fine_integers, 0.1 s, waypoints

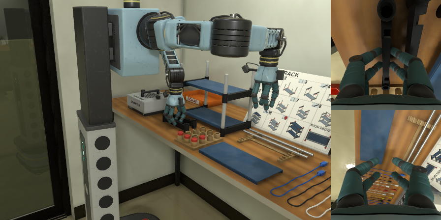R 399 -361 998, 0 0 -100, 91 42 0, 27, tips 19 -22 131, 19 21 131, -19 21 131, -19 -21 131. L 276 72 807, 0 0 -100, 98 18 0, 14, tips 19 15 131, 19 -15 131, -19 -14 131, -19 15 131. Base. Camera -323 -1116 1297, 40 86 -31, 91 -42 1
39884,-36060,99816,16880,26471,25,2669,1859,-2166,13126,1857,2123,13094,-1857,2087,13073,-1857,-2111,13073,27633,7247,80738,20149,24074,-44,1356,1858,1524,13097,1857,-1452,13137,-1857,-1439,13116,-1857,1535,13098,0,0,0

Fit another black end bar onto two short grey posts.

39902,-36033,99820,16821,26545,55,2698,1859,-2161,13129,1857,2197,13090,-1857,2028,13044,-1857,-2144,13081,27732,7273,83204,20148,24076,-42,0,1858,-428,12087,1857,1529,11424,-1857,1530,11407,-1857,-1423,11417,-14,-27,-4
